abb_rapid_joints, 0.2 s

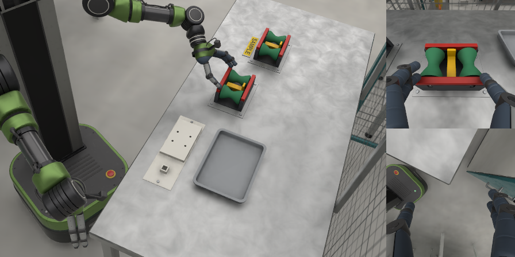R joints 4 33 47 20 -113 30, 594 -225 94, 4 1 -100, 84 -54 3, 126, tips 0 -75 146, 12 74 147, -12 74 147. L joints 59 -7 85 62 -77 15, 434 501 87, 73 34 -59, 37 -92 -7, 106, tips 0 62 145, 12 -61 147, -12 -61 146. Torso joints 816. Base. Camera 1127 -413 1173, -41 47 -78, 67 74 9
T_ROB_R: MoveAbsJ [4.1,33.3,46.7,20.0,-113.2,30.3], vmax, fine, tool0;
T_ROB_R: g_MoveTo 126.1;
T_ROB_R: Set_thumb [0.0,-74.9,145.6];
T_ROB_R: Set_index [11.5,73.6,146.7];
T_ROB_R: Set_middle [-11.5,73.6,146.7];
T_ROB_L: MoveAbsJ [58.8,-6.9,84.5,61.8,-76.5,15.5], vmax, fine, tool0;
T_ROB_L: g_MoveTo 106.1;
T_ROB_L: Set_thumb [0.0,62.2,145.4];
T_ROB_L: Set_index [11.5,-60.9,146.8];
T_ROB_L: Set_middle [-11.5,-61.1,146.4];
Set_torso [816.4];
Set_base [0.0,0.0,0.0];

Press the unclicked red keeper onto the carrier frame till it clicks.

T_ROB_R: MoveAbsJ [4.1,33.3,47.0,20.0,-113.5,30.4], vmax, fine, tool0;
T_ROB_L: MoveAbsJ [57.8,-7.7,86.8,59.5,-76.4,18.1], vmax, fine, tool0;
T_ROB_L: g_MoveTo 108.3;
T_ROB_L: Set_thumb [0.0,64.1,145.4];
T_ROB_L: Set_index [11.5,-61.3,146.7];
T_ROB_L: Set_middle [-11.5,-61.3,146.9];
Set_torso [814.9];
Set_base [0.2,-0.1,0.0];
